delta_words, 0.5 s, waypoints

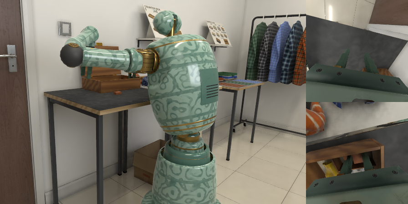R -147 255 1764, 0 100 1, 76 1 -65, 29. L -351 153 1266, -15 98 14, -74 -20 65, 45. Base. Camera 1094, 1 22 98, 100 -4 0

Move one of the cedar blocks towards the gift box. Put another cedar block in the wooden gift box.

R left 9 away 7 tipaway 0 close 4 L right 0 B500500500
